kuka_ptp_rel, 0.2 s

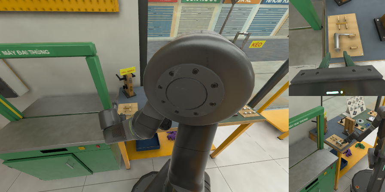R joints -112 23 114 -56 36 -77, 34 459 87, 34 46 -82, 80 -60 0, 42. Torso joints 390. Base. Head 47 38. Camera -112 65 589, 54 58 -61, 73 -68 0

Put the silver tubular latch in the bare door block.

PTP_REL {A1 0.98, A2 1.18, A3 0.17, A4 -1.77, A5 -1.30, A6 1.28}
